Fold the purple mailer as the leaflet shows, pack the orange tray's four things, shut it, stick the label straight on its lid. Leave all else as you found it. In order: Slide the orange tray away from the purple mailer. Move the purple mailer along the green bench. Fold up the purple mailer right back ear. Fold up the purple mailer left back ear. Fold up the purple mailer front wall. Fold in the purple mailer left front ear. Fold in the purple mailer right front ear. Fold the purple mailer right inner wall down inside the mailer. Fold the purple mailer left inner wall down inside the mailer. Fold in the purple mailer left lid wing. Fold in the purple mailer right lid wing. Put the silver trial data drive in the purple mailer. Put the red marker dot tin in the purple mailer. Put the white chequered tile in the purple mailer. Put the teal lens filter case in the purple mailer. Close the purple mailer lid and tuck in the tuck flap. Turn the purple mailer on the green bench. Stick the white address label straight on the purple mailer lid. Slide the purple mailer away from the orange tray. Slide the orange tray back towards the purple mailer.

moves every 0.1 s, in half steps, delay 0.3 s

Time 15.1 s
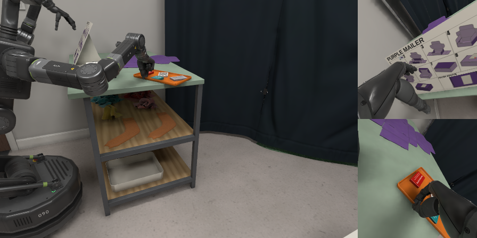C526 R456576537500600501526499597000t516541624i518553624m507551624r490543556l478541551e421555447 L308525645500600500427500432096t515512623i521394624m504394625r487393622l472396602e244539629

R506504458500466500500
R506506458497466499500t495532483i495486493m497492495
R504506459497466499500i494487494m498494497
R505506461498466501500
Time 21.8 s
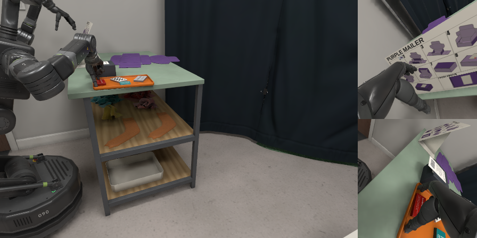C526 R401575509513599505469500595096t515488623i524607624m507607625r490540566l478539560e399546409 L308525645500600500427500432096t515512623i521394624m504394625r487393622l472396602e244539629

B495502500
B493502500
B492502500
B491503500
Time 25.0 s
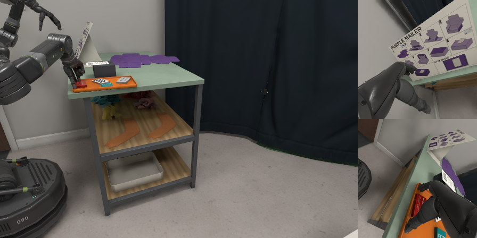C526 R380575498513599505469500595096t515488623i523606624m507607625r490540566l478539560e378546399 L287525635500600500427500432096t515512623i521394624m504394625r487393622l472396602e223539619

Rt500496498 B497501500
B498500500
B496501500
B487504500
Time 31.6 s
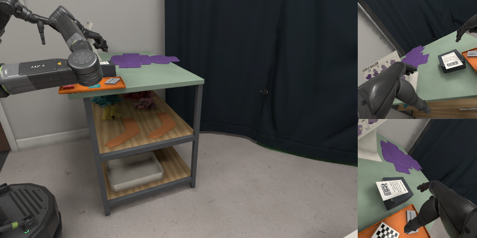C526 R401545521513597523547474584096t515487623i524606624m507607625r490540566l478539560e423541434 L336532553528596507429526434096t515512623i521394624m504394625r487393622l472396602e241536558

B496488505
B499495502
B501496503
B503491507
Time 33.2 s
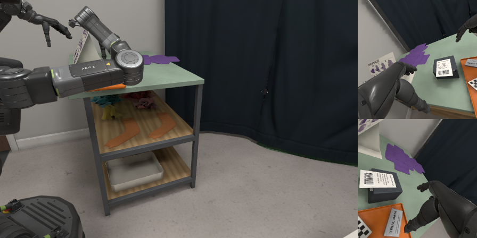C526 R421545522508597525530474592096t515487623i524606624m507607625r490540566l478539560e459541438 L350532540526596513444526421096t515512623i521394624m504394625r487393622l472396602e257536524

B520437545
B521435546
B522432547
B522431547
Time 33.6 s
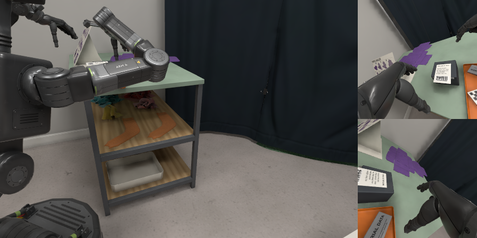C526 R432545529505597526518474595096t515487623i524606624m507607625r490540566l478539560e480541450 L360532538525596516454526415096t515512623i521394624m504394625r487393622l472396602e269536511

B522429549
B522429550
B523429550
B523430549
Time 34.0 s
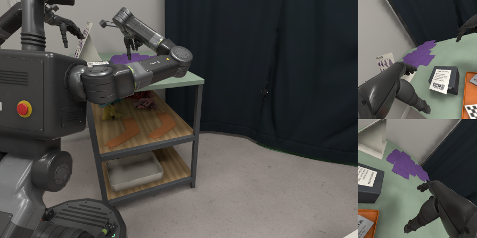C526 R443545539501597526504474596096t515487623i524606624m507607625r490540566l478539560e502541467 L371532538522596519467526409096t515512623i521394624m504394625r487393622l472396602e284536498

B523430549
B523430549
B522430549
B521432547
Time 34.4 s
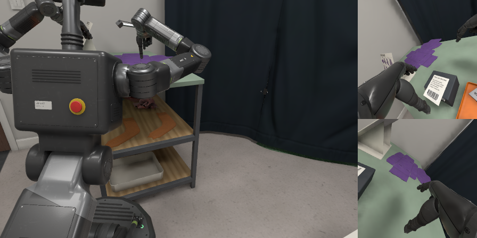C526 R454545551497597526490474596096t515487623i524606624m507607625r490540566l478539560e522541489 L382532539519596522481526405096t515512623i521394624m504394625r487393622l472396602e302536487

B521434546
B520437544
B519439543
B518441541
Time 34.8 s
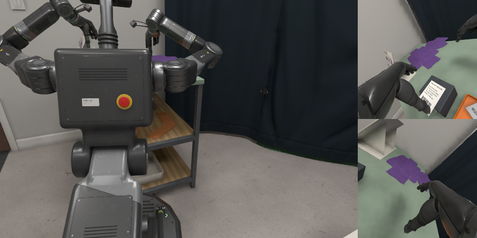C526 R462545563493597525476474594096t515487623i524606624m507607625r490540566l478539560e539541513 L393532541515596525494526404096t515512623i521394624m504394625r487393622l472396602e322536479

B518444539
B516449535
B515452534
B513456531
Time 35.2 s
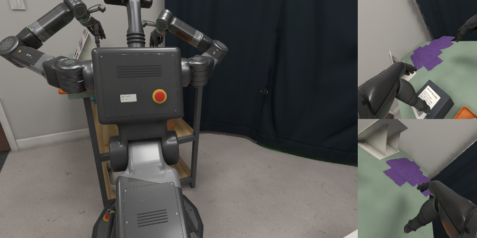C526 R467545576490597524464474590096t515487623i524606624m507607625r490540566l478539560e550541536 L402532545512596527507526404096t515512623i521394624m504394625r487393622l472396602e339536473

B512460528
B510465524
B509470521
B508474518
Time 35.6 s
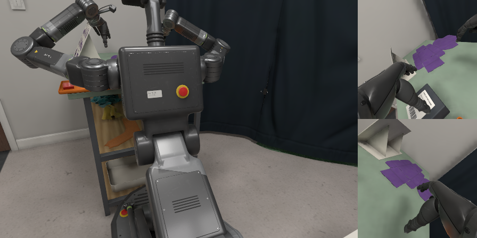C526 R471545586488597523456474586096t515487623i524606624m507607625r490540566l478539560e557541555 L408532549509596528516526405096t515512623i521394624m504394625r487393622l472396602e354536471

B506479514
B504484511
B503489507
B502495504
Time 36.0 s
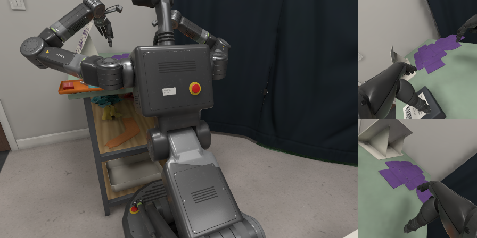C526 R472545592486597522450474583096t515487623i524606624m507607625r490540566l478539560e560541567 L412532551508596528522526406096t515512623i521394624m504394625r487393622l472396602e363536471

hold
hold
hold
R502498499
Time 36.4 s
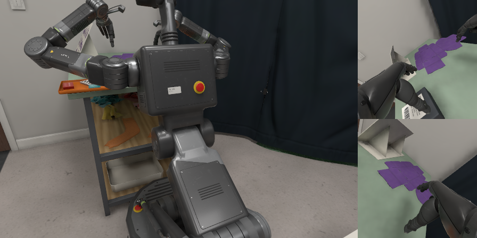C526 R473545594486597522449474582096t515487623i524606624m507607625r490540566l478539560e562541572 L413532552507596528524526406096t515512623i521394624m504394625r487393622l472396602e367536471

hold
hold
hold
hold
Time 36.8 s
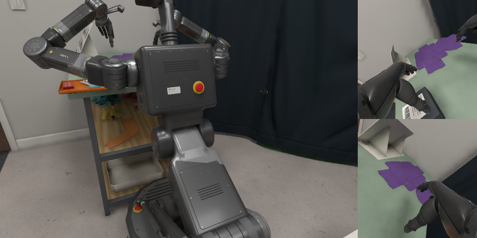C526 R472545594486597522449474582096t515487623i524606624m507607625r490540566l478539560e561541572 L413532552507596528524526406096t515512623i521394624m504394625r487393622l472396602e366536471

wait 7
Le499494496
Le499480484
Le499468472
Le500460467
Re498504501 Le502460467
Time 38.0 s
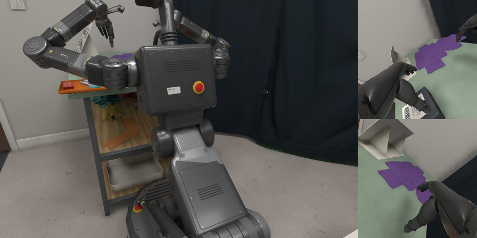C526 R472545594486597522449474582096t515487623i524606624m507607625r490540566l478539560e561541572 L413532552507596528524526406096t515512623i521394624m504394625r487393622l472396602e366536470

Le506462472
Le505464471
Le506466472
Le509464473
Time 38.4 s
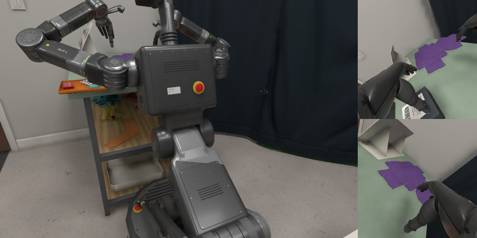C526 R472545594486597522449474582096t515487623i524606624m507607625r490540566l478539560e561541572 L413532552507596528524526406096t515512623i521394624m504394625r487393622l472396602e366528464

Le508468476
hold
hold
hold
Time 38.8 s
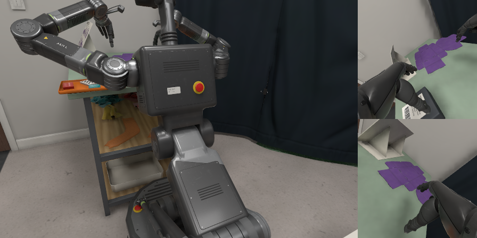C526 R472545594486597522449474582096t515487623i524606624m507607625r490540566l478539560e561541572 L413532552507596528524526406096t515512623i521394624m504394625r487393622l472396602e368520457

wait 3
Lt501500500i500499500
Lt520488503i501493497m500496500r500499500
Lt550458495i502483492m500486497r499491497l499498499
Lt559429477i504468479m500466488r498484494l495492495
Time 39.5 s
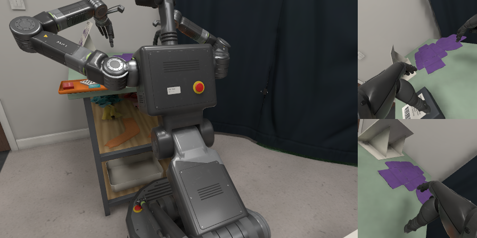C526 R472545594486597522449474582096t515487623i524606624m507607625r490540566l478539560e561541572 L413532552507596528524526406096t515512623i521394624m504394625r487393622l472396602e368518456

Lt534411458i505470478m500466485r496471483l491486489
Lt495421455m500471482l490485486
Lt478451471r498485489l493490490
Lt482481490m501492493l496494493
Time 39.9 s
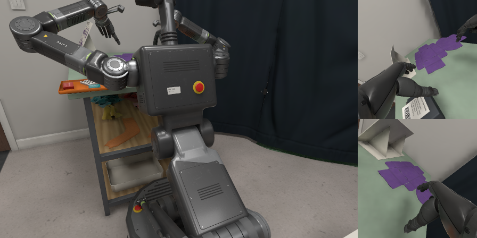C526 R472545594486597522449474582096t515487623i524606624m507607625r490540566l478539560e561541572 L412532552507596528524526406083t563476619i523379617m504377622r487385619l470393601e368518456

Lt494499503i501501501m501509507r500501501l499498497
Lt494508511i502512510m500559523r501533517l501511509
Lt488514515i502521515m501602498r505583507l507551518
Lt479519514i502520513m501595454r506597465l515580493
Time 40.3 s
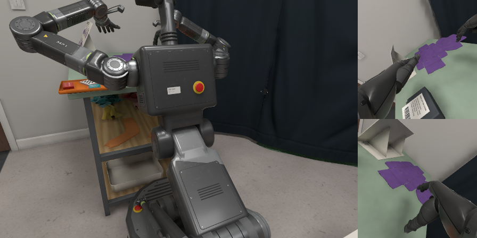C526 R472545594486597522449474582096t515487623i524606624m507607625r490540566l478539560e561541572 L413532552507596528524526406029t560399575i527361602m504348604r483361604l461379588e368518456

Lt479515508i501516508m498552439r505565439l515568461
Lt485507502i500507502m498512461l514533454
Lt495503500i500505501m501500486l506505473
Lt499503501i500502500r500500497l501500492
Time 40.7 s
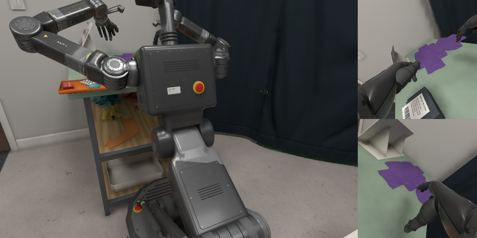C526 R472545594486597522449474582096t515487623i524606624m507607625r490540566l478539560e561541572 L413532552507596528524526406000t547412591i528383619m506448605r488442611l465430604e368518456

Lt498501501i501497498r500500498l500500497
Lt499502501i501496498l500500498
Ri498500500m499491500 Lt500501499l500500498
Ri495500500m498469494 Lr500499499l500500498
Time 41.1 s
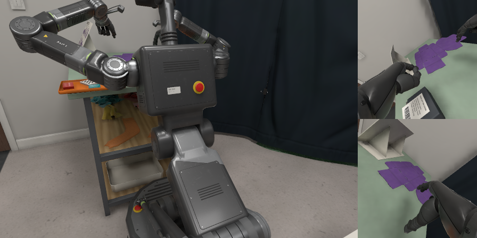C526 R472545594486597522449474582096t515487623i524606624m507607625r490540566l478539560e561541572 L413532552507596528524526406000t534420594i528395625m505460565r490463561l478463558e368518456

Ri493500500m498447474 Lt500500499i500495497
Ri493500500m500449453 Ll500499499
Rm502470457 Ll500499499
hold
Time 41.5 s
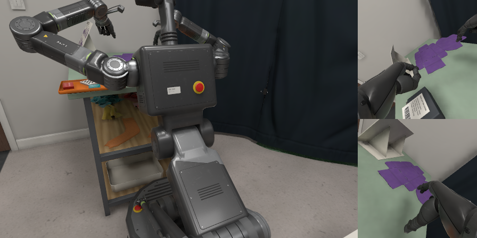C526 R472545594486597522449474582096t515487623i522606624m506595625r490540566l478539560e561541572 L413532552507596528524526406000t533422594i528395625m505460564r490463559l478463556e368518456

hold
Rm500499498
hold
hold
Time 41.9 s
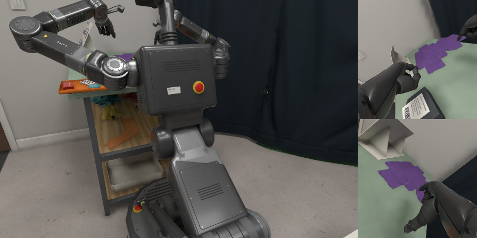C526 R472545594486597522449474582073t515487623i515606624m506544577r490540566l478539560e561541572 L413532552507596528524526406000t533422594i528394624m505460564r490462559l478462555e368518456

R480514528499500503500t500509502i500490502 L509516542496502498500e509492535
R457530559498502504500t500515502i500484502 L516534586494504494500e517490570
R447542576t500516499i500483496 L516546609493506493500
R446538574498500504500t500511496i500487491 L516544604494506494500
R447534568499500506500t500509490i501489484 L517542599494506494500
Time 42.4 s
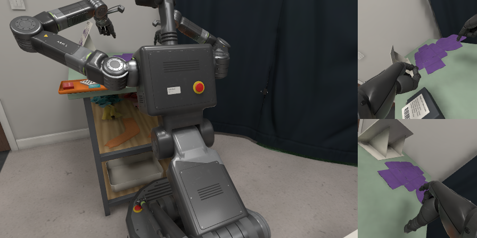C526 R470546596485596522449473582070t515489623i515604624m506543575r490540566l478539560e560542572 L413533555508596528523525406000t533422594i528394624m505460564r490462559l478462555e369517458

R449534567499502506500t500511484e453516502 L518542601494506494500
R448536570501502504500t500507489e451512501 L512544602496504493500
R447538573501502504500t500505492i500498497 L505548602496504493500
R450544569499502506500t499501500i499498500 L491554599494506494500e544534581
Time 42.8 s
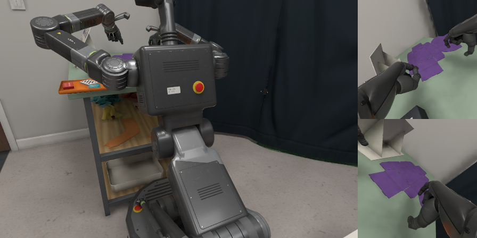C526 R459555612484597519450475583041t516507620i516582616m506543575r490540566l478539560e551547574 L417543577514597521520518404000t533422594i528394624m505460564r490462559l478462555e374518477

R454548564499502506500t500506499i501493498m500500497r500501498l501501498 L479554595494506494500
R467564548501502504500t500501500i500499500m500500499r499500500l501500500 L469556592497504495500
R480576532501502504500t501507497i501495498m500500498r500500499l500500498 L463560586497502495500
R491552515t500498498i499503500m500500502r500500501l500500501 L466570575
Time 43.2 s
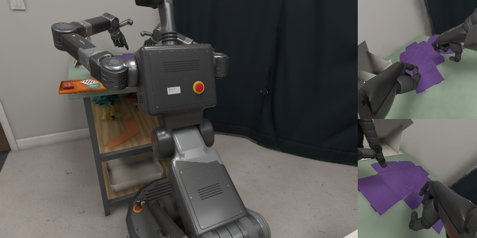C526 R447563627481597518452475584030t516515608i516578608m506543575r490540566l478539560e540549574 L418554599519597515516512402000t533422594i528394624m505460564r490462559l478462555e383523495

L472574559502500499500
R502496496501500502500 L483550533
Ri500502500
L499498498
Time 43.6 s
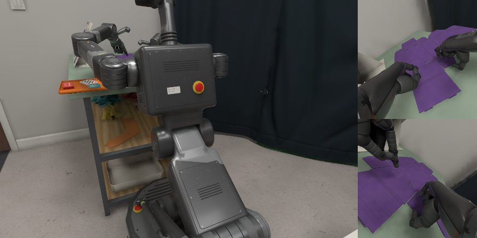C526 R442577635479596517453475585023t516520607i517573607m506543573r490540565l479539558e534556573 L411567618523597511514508401000t533422594i528394624m505460564r490462559l478462555e394534510

hold
hold
hold
L502498496
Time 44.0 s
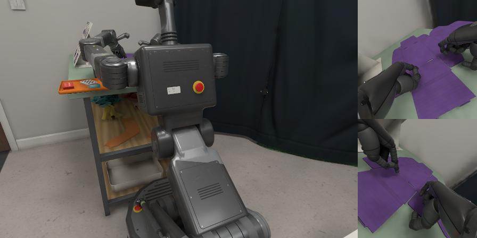C526 R442577635478596518454474585029t516516607i516577607m506543575r490540566l479539560e534556573 L409574622523597512514509401000t533422594i528394624m505460564r490462559l478462555e398538514

R501496497
L501496494
hold
hold
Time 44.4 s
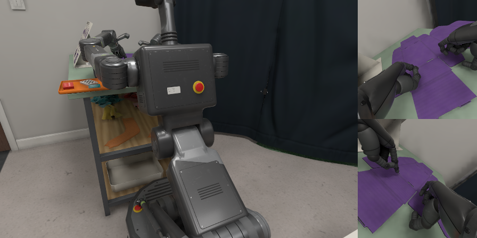C526 R442577635479596518454474585029t516516607i516578607m506543575r490540566l479539560e534556573 L409574622523597512514509401000t533422594i528394624m505460564r490462559l478462555e398539514

hold
L502512496
L503524498
L502532499
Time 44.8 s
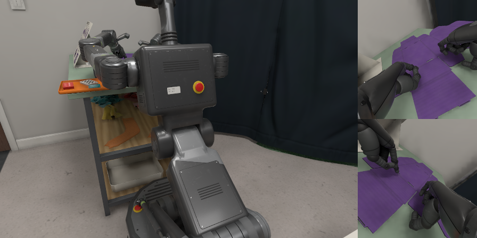C526 R442577635479596518454474585029t516516607i516578607m506543575r490540566l479539560e534556573 L409574622523597512514509401000t533422594i528394624m505460564r490462559l478462555e398538514

L502528499
L502516496
Li501496498
Li501496497
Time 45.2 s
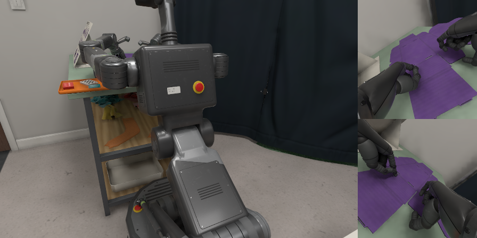C526 R442577635479596518454474585029t516516607i516578607m506543575r490540566l479539560e534556573 L409579622523597512515509401000t533422594i528394624m505460564r490462559l478462555e398541514

R500498500 Li500496497
Li500496496
hold
Li499497496
